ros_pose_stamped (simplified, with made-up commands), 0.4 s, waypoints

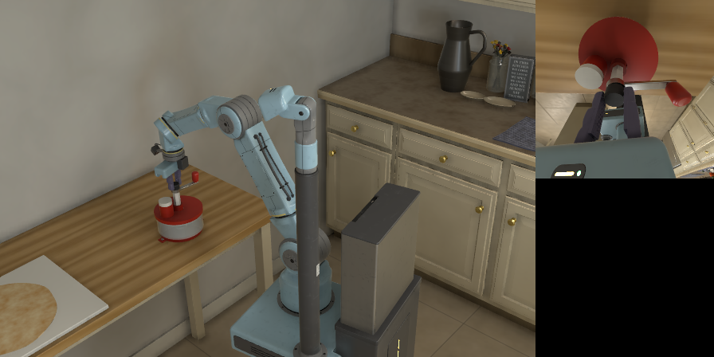R 564 -63 178, 0 0 -100, 5 -100 0, 27. Base. Camera -697 1260 1222, 49 -71 -50, -84 -54 -5
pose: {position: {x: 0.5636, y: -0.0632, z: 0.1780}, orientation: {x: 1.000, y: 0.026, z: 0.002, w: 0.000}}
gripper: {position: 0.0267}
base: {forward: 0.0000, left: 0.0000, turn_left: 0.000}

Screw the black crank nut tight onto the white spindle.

pose: {position: {x: 0.5639, y: -0.0640, z: 0.1790}, orientation: {x: 1.000, y: 0.021, z: 0.002, w: 0.000}}
gripper: {position: 0.0430}
